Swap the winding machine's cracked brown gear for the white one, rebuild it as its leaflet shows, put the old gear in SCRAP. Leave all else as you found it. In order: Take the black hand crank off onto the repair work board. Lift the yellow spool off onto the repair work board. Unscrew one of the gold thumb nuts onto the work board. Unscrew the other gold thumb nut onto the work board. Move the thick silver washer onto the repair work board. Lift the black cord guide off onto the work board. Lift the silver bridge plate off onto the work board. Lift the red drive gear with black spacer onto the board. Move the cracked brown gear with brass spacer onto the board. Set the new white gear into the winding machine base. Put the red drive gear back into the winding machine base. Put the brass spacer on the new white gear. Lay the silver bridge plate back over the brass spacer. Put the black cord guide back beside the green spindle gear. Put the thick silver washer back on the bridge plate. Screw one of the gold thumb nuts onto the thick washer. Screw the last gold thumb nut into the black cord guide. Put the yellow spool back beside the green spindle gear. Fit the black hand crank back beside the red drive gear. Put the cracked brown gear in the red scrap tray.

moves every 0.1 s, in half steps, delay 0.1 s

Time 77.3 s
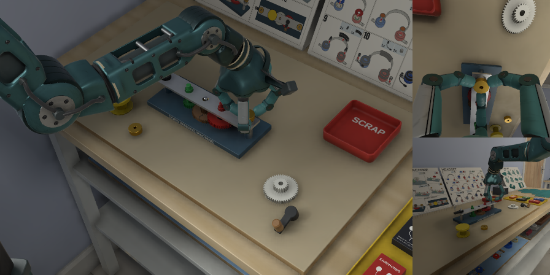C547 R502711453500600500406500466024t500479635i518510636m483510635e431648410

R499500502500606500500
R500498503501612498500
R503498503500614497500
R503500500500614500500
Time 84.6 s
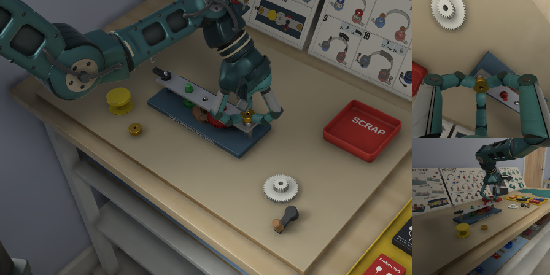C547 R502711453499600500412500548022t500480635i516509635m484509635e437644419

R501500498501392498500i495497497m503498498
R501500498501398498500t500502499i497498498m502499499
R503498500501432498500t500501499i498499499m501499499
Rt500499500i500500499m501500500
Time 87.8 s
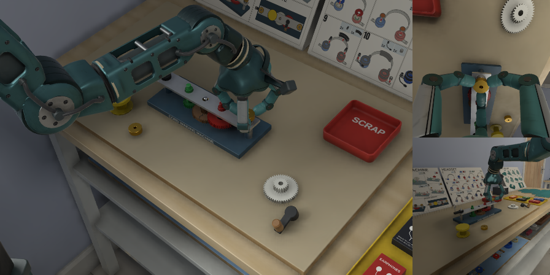C547 R502710453500600500406500467025t500479636i518510636m483510636e431648410

R502500501500610500500
R503498503501614498500
R502500501500614497500
R502500501500614500500
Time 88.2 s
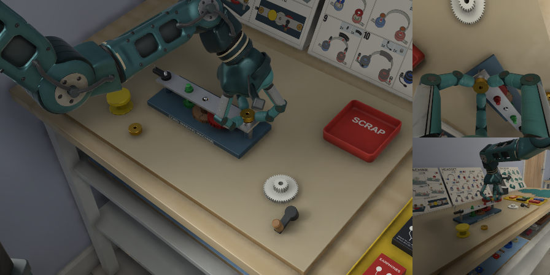C547 R502710453500600501409500541027t500477635i519511635m481511635e436644418

R500498503500614500500
R502498501499612502500t500500501m500500501
R500500500500608503500i500500501
R500498500502590501500t500503502i498499502m502499502
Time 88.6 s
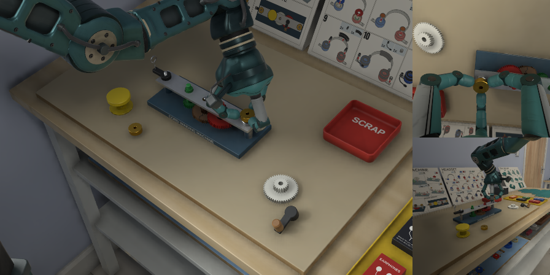C547 R502710453501600500468500595028t500477635i519511635m481511635e448634429

R500498500500550500500t500503499i497499499m502499499
R500498500499500502500t500508496i490494494m510494494
R499500502499444502500t500511493i486492489m513492490
R499498502500406500500t500507496i490494493m508495495
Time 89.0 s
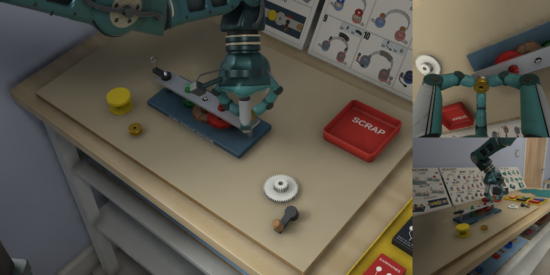C547 R502710453500600500505500600023t500480635i518510636m483510635e455626433

R498498499500390500500i491495494
R500498500500386500500
R500498500500384500500m508495495
R500498500500386500500
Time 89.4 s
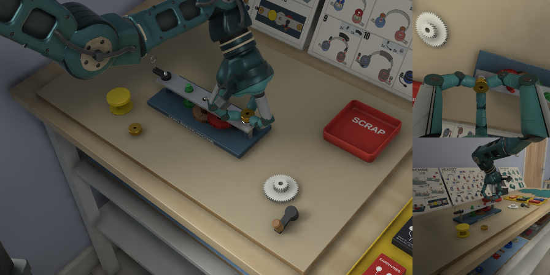C547 R502710453500600500437500577022t500481635i517510635m484509635e442639424

R500500500500386500500t500505497i492495495m506496496
R500500500500388500500i493496495
R500500500501392498500m505497497
R500500500501402498500t500504498i494496496
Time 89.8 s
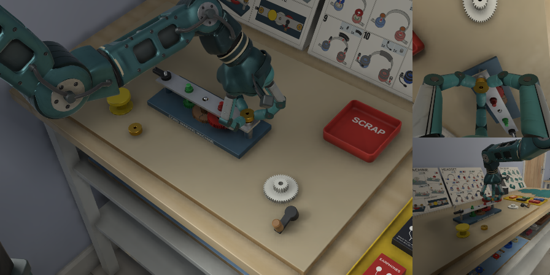C547 R502710453499600500400499506022t500480635i517510635m484509635e433647414

R500498500500436497500m504498498
hold
Rt500503498i495497497m503498498
R502500501500500500500t500502499i497498498m502499499
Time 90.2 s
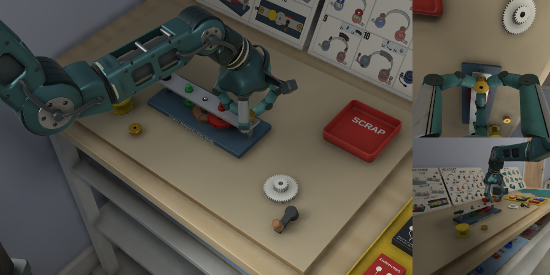C547 R502710453501600500409501459023t500480636i517510636m484509635e430648410

Ri496497497
Rt500503498m503498498
hold
Rt500501499i498499499m501499499
R500498500499506502500t500499500i501500500m499500500
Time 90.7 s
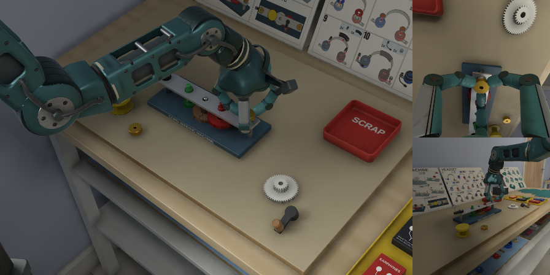C547 R502710453501600500409501459023t500480635i518510636m483510635e431648410

R500498500499538502500t500498500i501501500m499501500
R500500500500574500500t500498500i502501500m498501500
R499500502500598500500
R500500500500608500500
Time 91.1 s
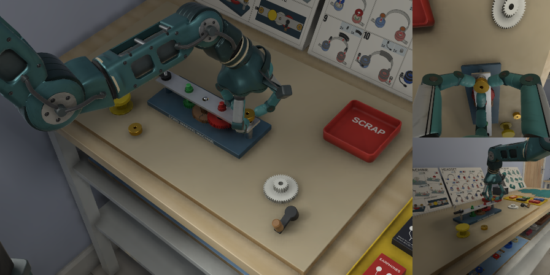C547 R502710453500600500401500485027t500478636i519511636m482511635e431648412

R502500501500612500500
R502500501500614500500
R500500500500616500500t500499500
R500500500500616500500m499501501
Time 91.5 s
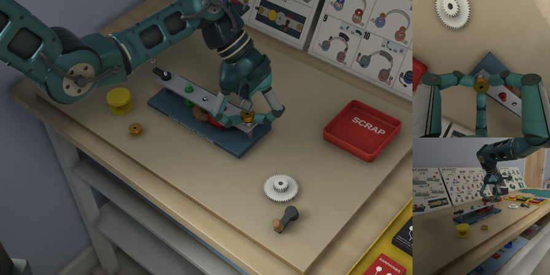C547 R502710453500600501420499560029t500478636i520512636m481511635e438642421

R499500502499612502500t500499501
R500498500499610502500
R500498500499586502500t500501501i499500501m500500501
R501498498500544500500t500504498i495497498m504497498
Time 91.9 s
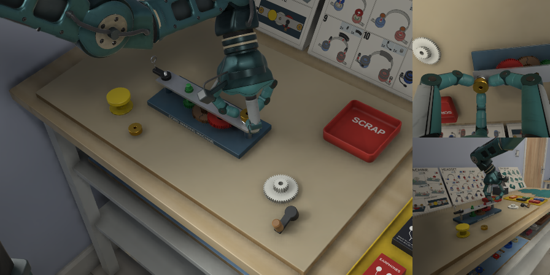C547 R502710453501600500489500599030t500477636i520512636m480511636e452630431

R498500499500488500500t500502500i499499500m502499500
R497500500502434501500t500503498i497498498m503498498
R497500500500400500500t500506497i492496495m507496496
R497500500500390500500t500508495i489494493m510494493
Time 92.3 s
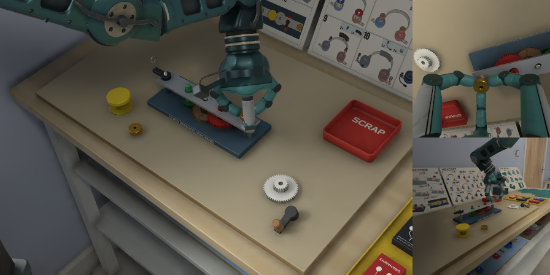C547 R502710453500600501488499599025t500479636i518511636m482510635e452630431

R500500500498386499500t500508495i489493492m511494492
R500500500498384499500t500509495i488493492m511493492
R500498500500386500500
R500500500500386500500
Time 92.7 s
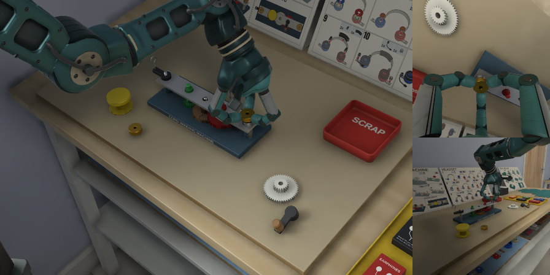C547 R502710453500600500419500559022t500480635i517510635m484509634e438642421

R500500500501388498500t500507496i490494493m510494494
R500500500501394498500t500506496i491495494m508495494
R501500498501408498500t500504497i494497496m506497496
R503500500501444498500t500501499i498499499m502499499
